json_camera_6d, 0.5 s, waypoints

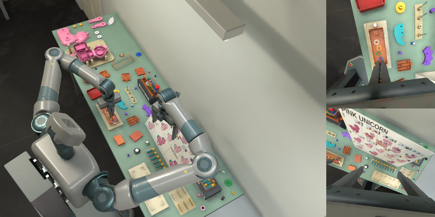R 5 101 1536, -4 58 81, 70 60 -39, 128. L -312 35 1850, -4 58 82, 88 -37 31, 3. Base. Camera 2421, 4 -58 -81
{"right": {"position": [0.005, 0.101, 1.536], "rotation": [0.717, -0.549, 0.429, 0.696, 0.601, -0.394], "gripper": 0.128}, "left": {"position": [-0.312, 0.035, 1.850], "rotation": [-0.481, -0.727, 0.490, 0.876, -0.373, 0.306], "gripper": 0.003}, "base": [0.000, 0.000, 0.000]}

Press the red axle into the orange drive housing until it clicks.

{"right": {"position": [0.005, 0.101, 1.536], "rotation": [0.717, -0.550, 0.428, 0.696, 0.601, -0.394], "gripper": 0.128}, "left": {"position": [-0.313, 0.041, 1.862], "rotation": [-0.481, -0.726, 0.492, 0.876, -0.372, 0.307], "gripper": 0.000}, "base": [0.000, 0.000, 0.000]}
